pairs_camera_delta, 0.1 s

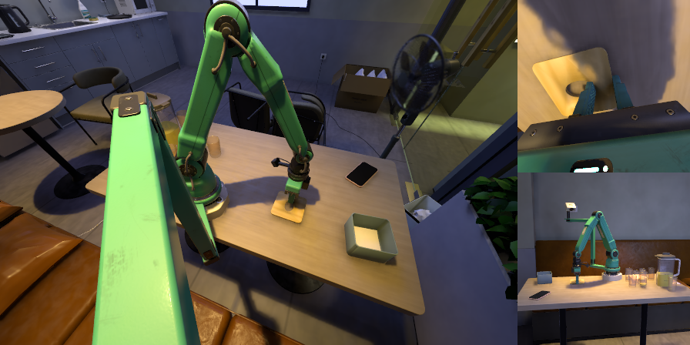R 128 91 697, 0 69 73, 37 -67 64, 30. Camera 1307, 0 -69 -73

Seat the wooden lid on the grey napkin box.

position x=+0 y=-5 z=-5 grip=-29
